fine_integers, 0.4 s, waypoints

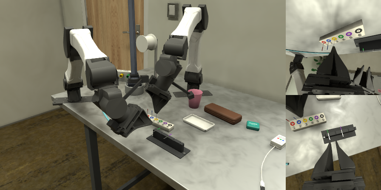R 452 3 87, -11 62 -78, 82 50 27, 14. L 328 59 57, -2 -51 -86, 100 -5 0, 0. Camera 1060 -93 453, -91 12 -40, 13 99 0
45244,345,8694,-11898,-23490,-7407,1400,32801,5938,5667,19727,18693,-5390,0

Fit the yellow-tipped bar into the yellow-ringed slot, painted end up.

45239,343,8693,-11892,-23423,-7437,1355,32652,6005,5544,19797,18751,-5267,0
